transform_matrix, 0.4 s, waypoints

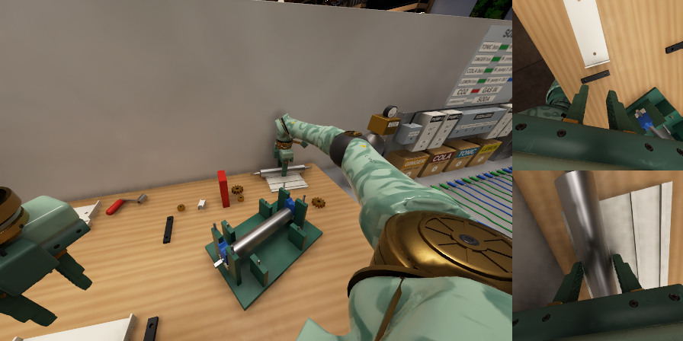R 533 -620 30, 0 -1 -100, -82 57 -1, 47. L 417 36 209, 0 1 -100, 41 -91 -1, 29. Base. Head -47 34. Camera 175 -65 462, 57 -61 -55, -73 -68 0
right matrix: -0.573 -0.820 -0.003 0.533 -0.820 0.573 -0.015 -0.620 0.014 -0.006 -1.000 0.030; gripper: 0.047
left matrix: 0.913 0.408 0.000 0.417 0.408 -0.913 0.007 0.036 0.003 -0.006 -1.000 0.209; gripper: 0.029
base: 0.000 0.000 0.000
head: -0.818 0.588

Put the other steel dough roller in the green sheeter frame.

right matrix: -0.573 -0.820 -0.003 0.533 -0.820 0.573 -0.015 -0.620 0.014 -0.007 -1.000 0.038; gripper: 0.028
left matrix: 0.909 0.416 -0.006 0.417 0.416 -0.909 -0.002 0.036 -0.006 -0.001 -1.000 0.210
head: -0.817 0.588
